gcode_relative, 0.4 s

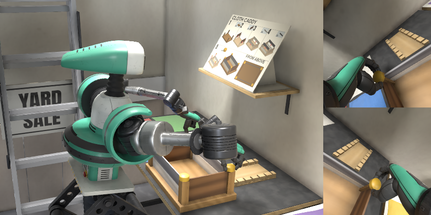R 452 -165 944, 1 0 -100, 100 -1 1, 28, tips 14 25 124, 24 68 125, 6 68 125, -10 42 56, -22 42 51. L 456 156 942, 1 0 -100, -100 1 -1, 28, tips 14 -25 124, 24 -67 125, 7 -68 124, -10 -43 56, -22 -42 51. Base. Camera -332 -1276 1660, 38 86 -34, 92 -40 2

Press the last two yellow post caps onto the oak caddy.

T1 G91 G1 X0.1 Y0.3 Z-2.6 A0.0 B0.0 C0.0 S13.3
T1 M100 (index) 0.9 0.6 1.1
T2 G91 G1 X0.0 Y0.0 Z0.0 A0.0 B0.0 C0.0 S13.3
